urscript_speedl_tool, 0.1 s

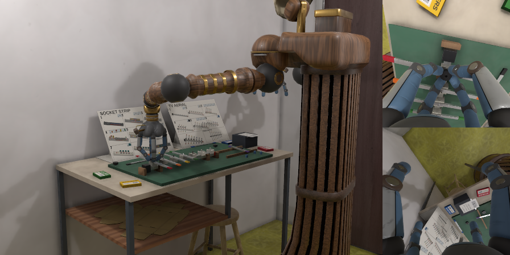R 515 254 2757, 0 100 0, -54 0 -84, 195, tips 0 -110 179, 109 0 179, 0 109 179, -109 0 179. L -183 486 1944, 0 100 0, -99 0 -15, 20, tips 0 20 177, 20 -3 177, -4 -20 178, -19 4 177. Base. Camera 573, 0 17 98, 100 0 0

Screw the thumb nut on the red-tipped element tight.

speedl(in_tool([0.000, 0.000, 0.000, 0.00, 0.00, 0.00]), a=5) # right
rq_move(0) # right
set_thumb([0.000, 0.000, 0.000]) # right
set_index([0.000, 0.000, 0.000]) # right
set_middle([0.000, 0.000, 0.000]) # right
set_ring([0.000, 0.000, 0.000]) # right
speedl(in_tool([0.000, 0.000, 0.000, 0.00, 0.00, 0.00]), a=5) # left
rq_move(248) # left
set_thumb([-0.010, 0.010, 0.007]) # left
set_index([0.001, 0.011, 0.001]) # left
set_middle([0.000, 0.000, 0.000]) # left
set_ring([0.002, -0.021, 0.000]) # left
set_base([0.000, 0.000, 0.00])
